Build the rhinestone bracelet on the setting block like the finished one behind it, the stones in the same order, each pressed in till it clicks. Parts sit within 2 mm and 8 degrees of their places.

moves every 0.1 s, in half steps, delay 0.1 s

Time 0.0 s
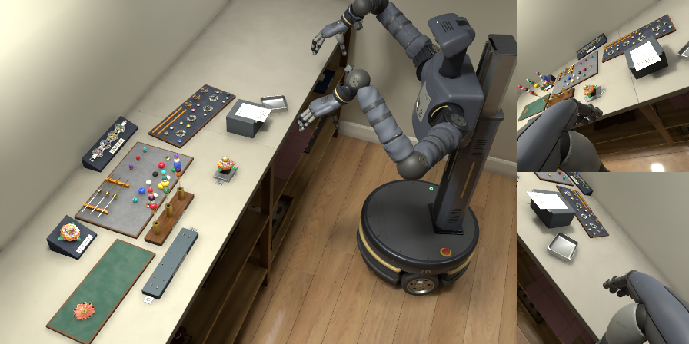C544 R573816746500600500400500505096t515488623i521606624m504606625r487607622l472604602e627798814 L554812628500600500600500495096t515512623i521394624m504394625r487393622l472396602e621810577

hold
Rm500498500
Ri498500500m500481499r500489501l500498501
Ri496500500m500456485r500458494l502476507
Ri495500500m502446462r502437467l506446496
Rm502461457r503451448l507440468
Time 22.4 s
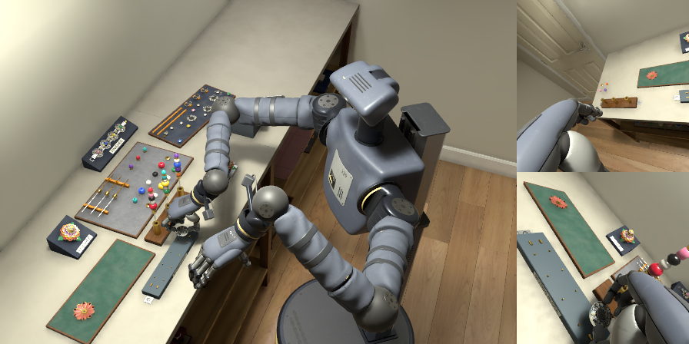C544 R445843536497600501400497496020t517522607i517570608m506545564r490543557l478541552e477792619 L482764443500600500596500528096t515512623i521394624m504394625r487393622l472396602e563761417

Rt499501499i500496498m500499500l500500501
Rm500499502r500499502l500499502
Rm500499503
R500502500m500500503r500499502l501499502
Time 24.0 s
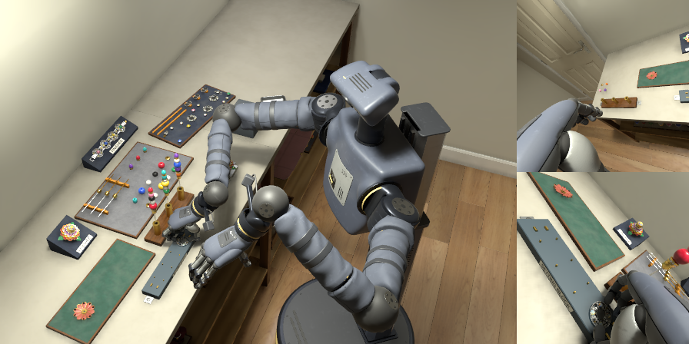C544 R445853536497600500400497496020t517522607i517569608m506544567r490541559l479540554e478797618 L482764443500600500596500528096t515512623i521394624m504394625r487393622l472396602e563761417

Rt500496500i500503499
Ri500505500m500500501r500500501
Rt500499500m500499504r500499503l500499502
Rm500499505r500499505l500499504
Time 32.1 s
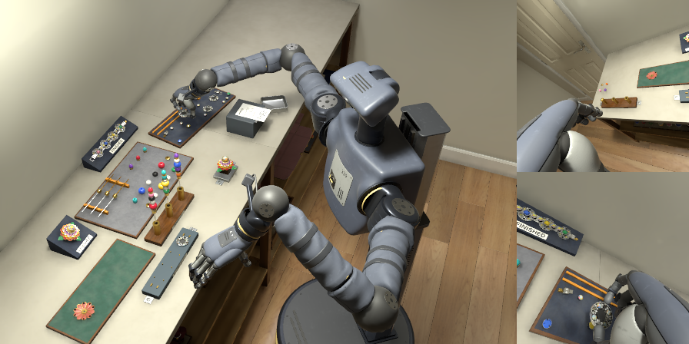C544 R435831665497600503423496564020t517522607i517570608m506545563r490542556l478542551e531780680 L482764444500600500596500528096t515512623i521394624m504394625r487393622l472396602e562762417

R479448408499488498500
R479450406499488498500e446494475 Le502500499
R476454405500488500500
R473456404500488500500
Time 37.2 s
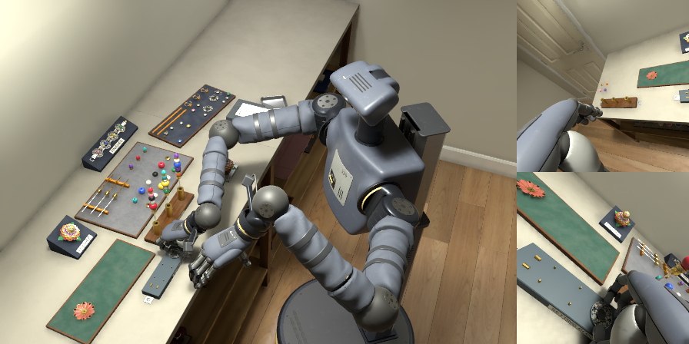C544 R440853524497600501405497530020t517522607i517570608m506545563r490543556l478542551e476797596 L482764443500600500596500528096t515512623i521394624m504394625r487393622l472396602e563762417

Rt499497500i500505500m500500501r500500501l500500501
Ri499503500m500499505r500500503l500498504
Rm500498507r500499504l500499503
Rt500500499m500499507r500498506l501498505
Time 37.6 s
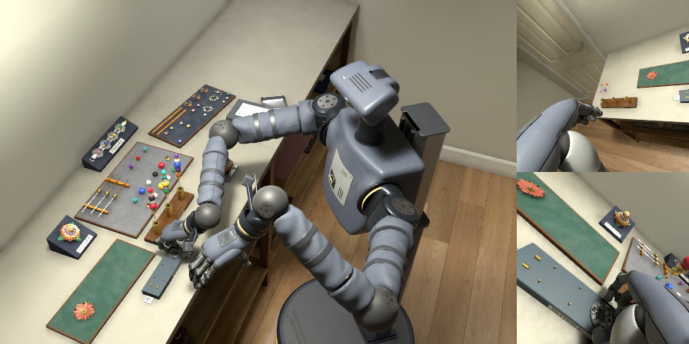C544 R440853524497600501405497530025t516519607i517574608m506544565r490542557l478541552e476797596 L482764443500600500596500528096t515512623i521394624m504394625r487393622l472396602e563762417

R500498500m500500506r500499504l501500503
R500490500r500501503l500500503
R504480503r500500502l500500502
R505468506r500500502
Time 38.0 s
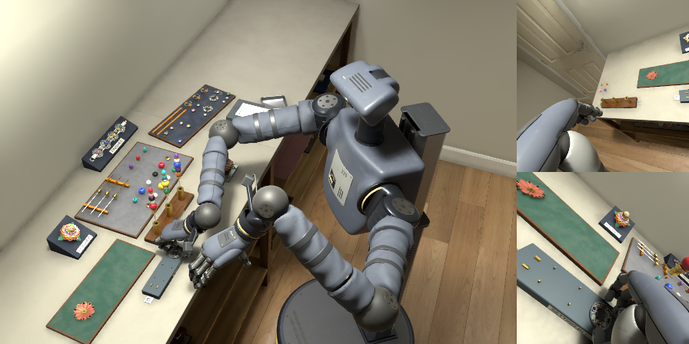C544 R440852524497600501405497530025t517519606i516574608m506543573r490541563l478540557e476796596 L482764443500600500596500528096t515512623i521394624m504394625r487393622l472396602e563762417

R513456518500498500500l501500501
R525444537r500499501l501500501e494470543
R534438557500496500500r500499501e496466560
R540436569500494500500r500499501l500499501e500466573
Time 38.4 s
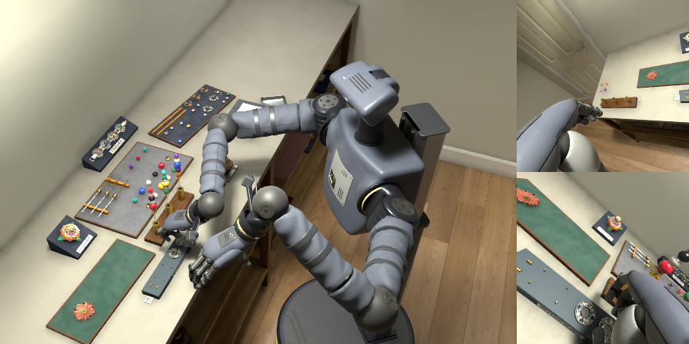C544 R443843528496600501405496530025t517519606i516574608m506543574r490541565l479540559e475792601 L482764443500600500596500528096t515512623i521394624m504394625r487393622l472396602e563762417

R543438579502494499500i500500499e505468580
R542440582501494497500e512468583
R539440584501494497500e516448588
R533442586500494500500e526444590
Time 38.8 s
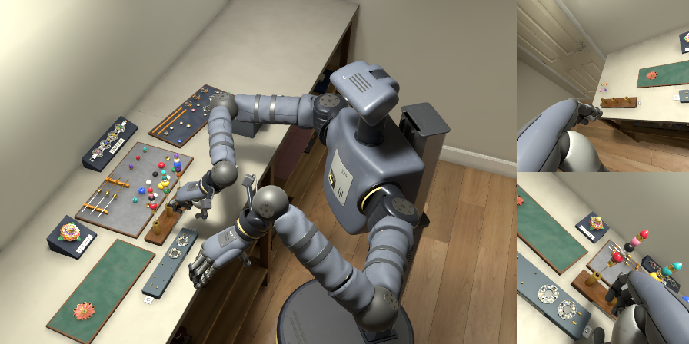C544 R452829545496600501403496525025t517519606i516574607m506543574r490540566l478539560e476785619 L482764444500600500596500528096t515512623i521394624m504394625r487393622l472396602e563761417

R528442589500494500500
R523440589501494497500
R517440590501494497500
R513440590502494499500
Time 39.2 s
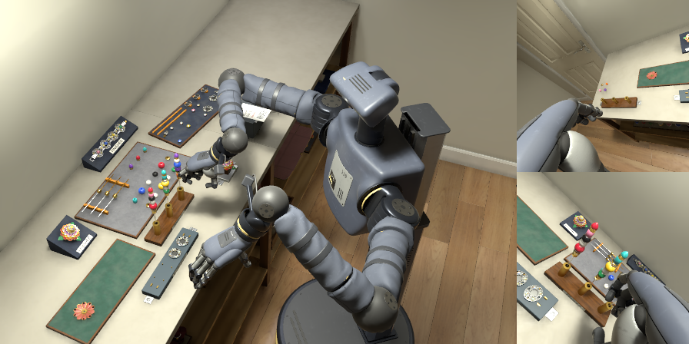C544 R458816564496600500402496521025t517519606i516574607m506543574r490540566l478539560e483776639 L482764443500600500596500528096t515512623i521394624m504394625r487393622l472396602e562762417

R509444591502494499500
R506448595500494500500e575486586
R504452598500494500500
R500458600
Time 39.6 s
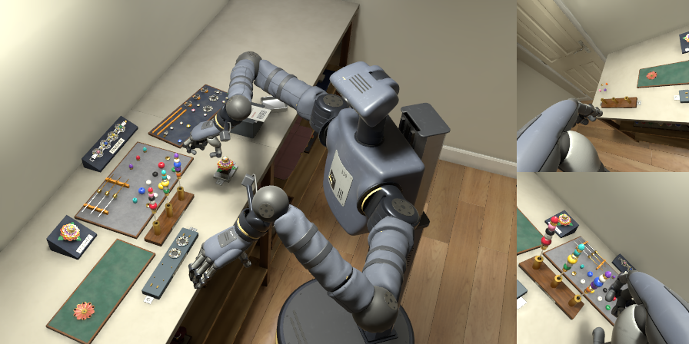C544 R460804584496600500401496516025t517519606i516574607m506543574r490540566l478539560e497773659 L482764443500600500596500528096t515512623i521394624m504394625r487393622l472396602e562762417

R496468602500496500500
R493480604500496500500
R492492606502496499500
R490504607502496499500
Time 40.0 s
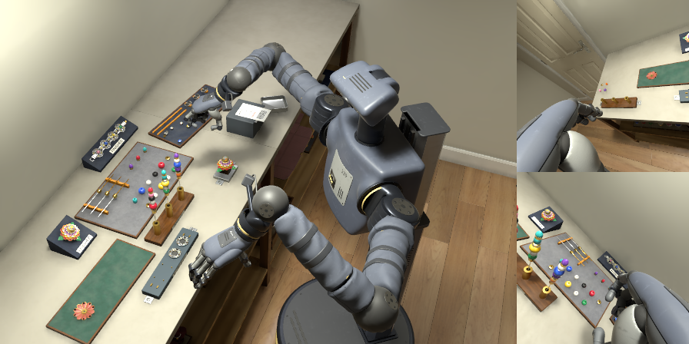C544 R460797606496600500401496513025t517519606i516574607m506543574r490540566l478539560e517775674 L482764444500600500596500528096t515512623i521394624m504394625r487393622l472396602e562762417

R489516605
R488526604500498500500
R489536601500496500500
R490542598
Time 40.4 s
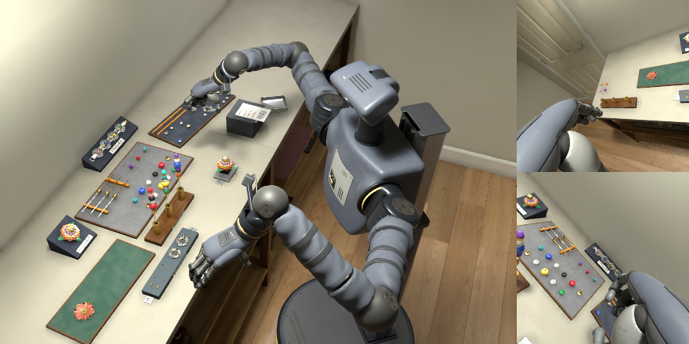C544 R457800630497600500401497510025t517519606i516574607m506543574r490540566l478539560e537779682 L482764444500600500596500528096t515512623i521394624m504394625r487393622l472396602e562762417

R490546598501498502500
R489548596e554510505 Le500500500
R490552594e544508503
R491554591500498500500e536506500
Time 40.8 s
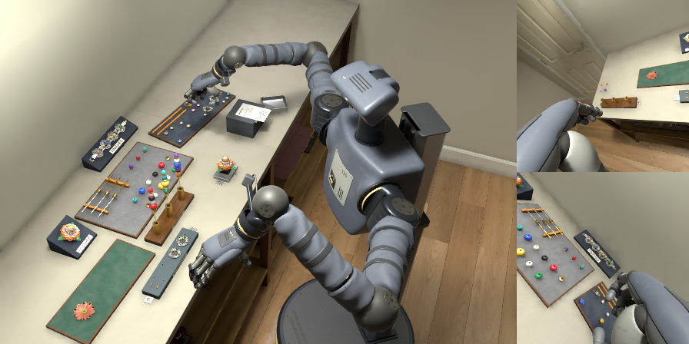C544 R455810651497600500400497508025t517519606i516574607m506543574r490540566l478539560e551781684 L482764444500600500596500528096t515512623i521394624m504394625r487393622l472396602e562762417

R494556592e531504500
R496554591e522500500
R496556591e515502499
R497558590e506504499
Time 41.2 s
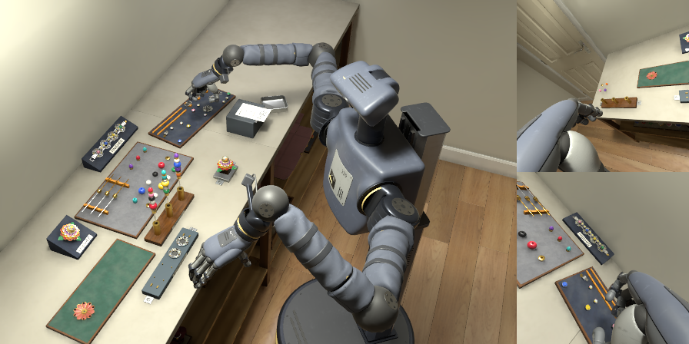C544 R453822672497600500400497507025t517519606i516574607m506543574r490540566l478539560e558781684 L482764444500600500596500528096t515512623i521394624m504394625r487393622l472396602e562762417

R497558590501498502500e500504500
R499560589e491504500
R500562582e487504500
R501560571e482504500
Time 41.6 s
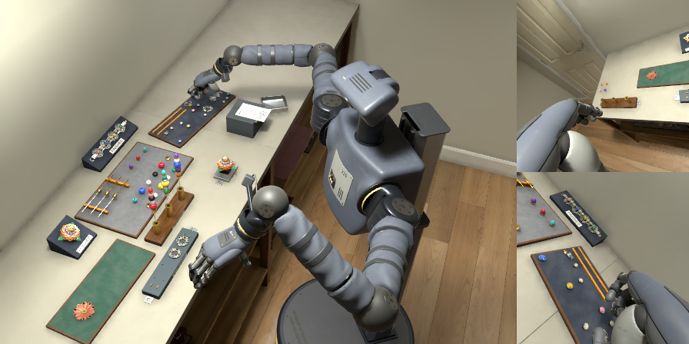C544 R453835692497600500400497506025t516519606i516574607m506543574r490540566l478539560e558782684 L482764444500600500596500528096t515512623i521394624m504394625r487393622l472396602e562762417

R501554553e484506499
R500542531e488506499
R500526513
hold
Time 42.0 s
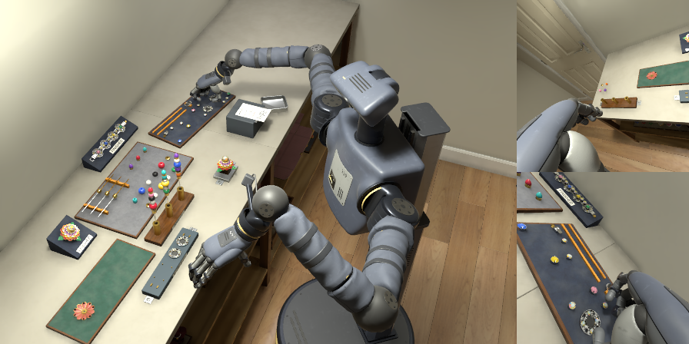C544 R453847704496600500400496506025t516519606i516574607m506543574r490540566l478539560e554783684 L482764444500600500596500528096t515512623i521394624m504394625r487393622l472396602e562762417

hold
hold
hold
R502512499
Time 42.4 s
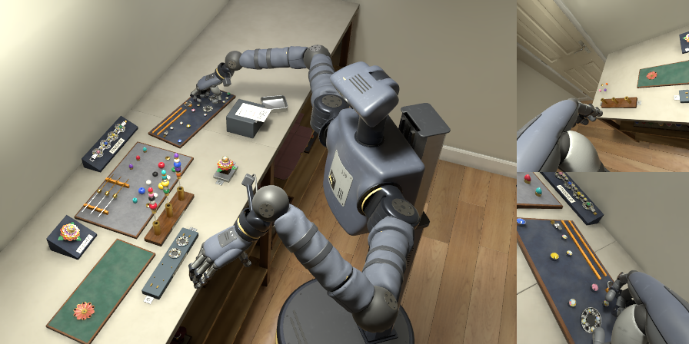C544 R453848704496600500400496506025t516519606i516574607m506543574r490540566l478539560e554783684 L482764444500600500596500528096t515512623i521394624m504394625r487393622l472396602e562762417

R505524496
R503526496
R502524499
R500518500500502500500
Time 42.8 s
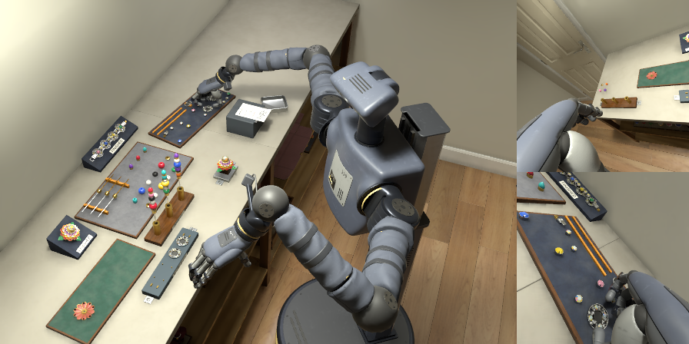C544 R453853704496600500400496506025t516519606i516574607m506543574r490540566l478539560e553784684 L482764444500600500596500528096t515512623i521394624m504394625r487393622l472396602e562762417

R500514500
hold
hold
hold
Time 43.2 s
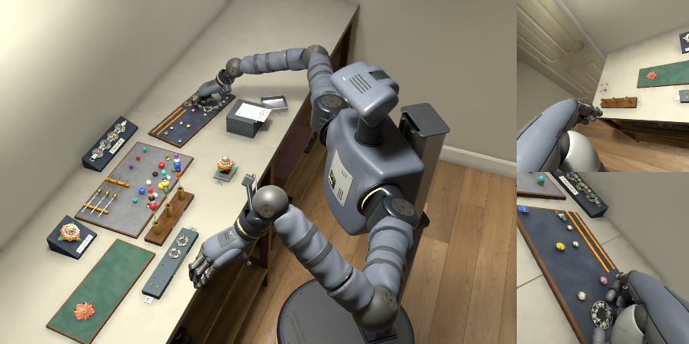C544 R453855704496600500400496507025t516519606i516574607m506543574r490540566l478539560e552784684 L482764444500600500596500528096t515512623i521394624m504394625r487393622l472396602e562762417

Rt500504500i500495500
hold
Ri500495500
Rt500502500i500495500
Rt500499500i500499500
Rt500502499i500497498m500500498r500501498l501501498
R500502500t500503499i501497498m500500497r500500497
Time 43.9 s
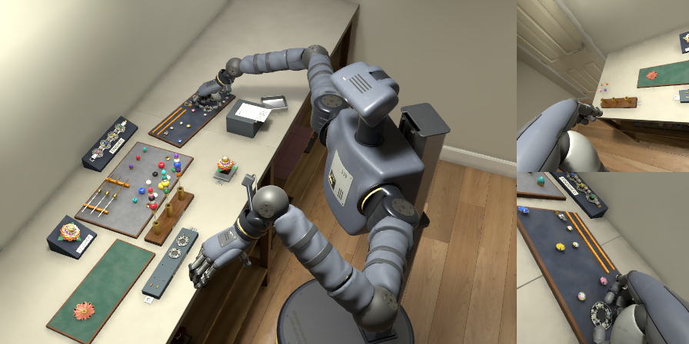C544 R453855704496600500400496507020t516521607i517569608m506543574r490540566l478539560e552784684 L482764443500600500596500528096t515512623i521394624m504394625r487393622l472396602e562762417

Rt500504499i501495498m500500497r500500497l501500497
Rt500504499m500500497r500500497l501500497
Ri501494498m500500497r500500497
Rm500500497r500500497l500500498
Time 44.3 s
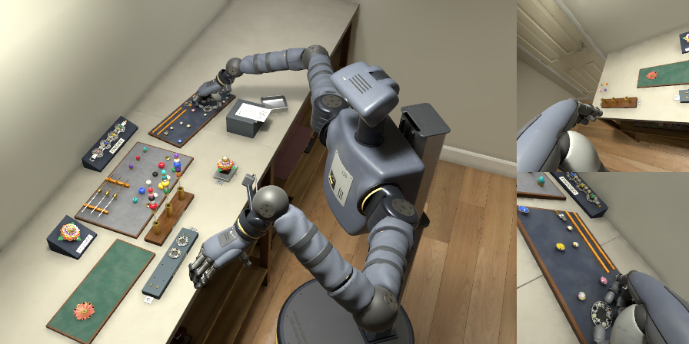C544 R454855704496600500400496507019t517522606i517570608m506544570r490540562l479539556e552784684 L482764443500600500596500528096t515512623i521394624m504394625r487393622l472396602e562762417

Rm500500497r500500497l500500498
hold
R500498500m500500497r500501497l500501498
R500494500
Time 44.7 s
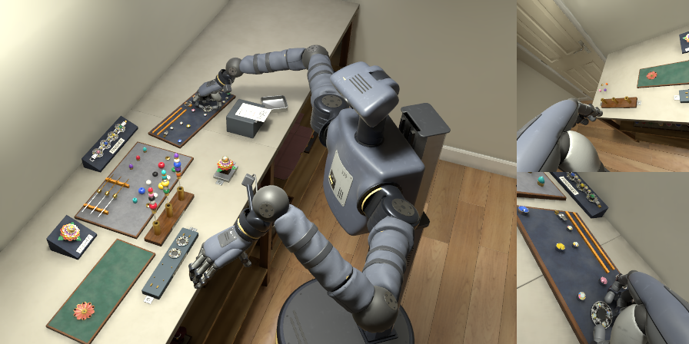C544 R454855704497600500400496507019t517522606i517570608m506544566r490540559l479540554e552784684 L482764444500600500596500528096t515512623i521394624m504394625r487393622l472396602e562762417

R499484498
R498470492m500501498r499501499l500501499
R498456479
R498444459
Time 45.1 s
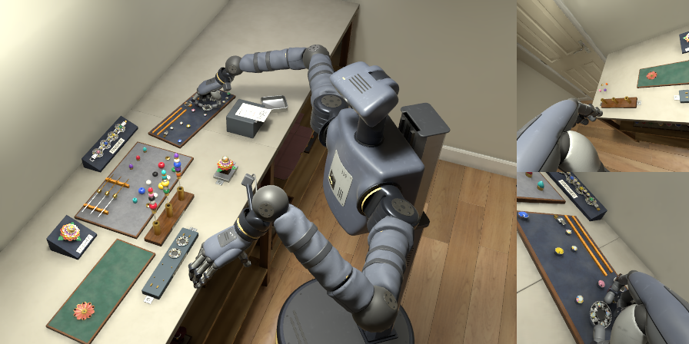C544 R453852703496600500400496507019t517522607i517570608m506544564r490541557l478541552e553783684 L482764444500600500596500528096t515512623i521394624m504394625r487393622l472396602e562762417

R497436439r500502499e518494500
R494434425e513498500
R495436416e509498500
R496440411e503496501
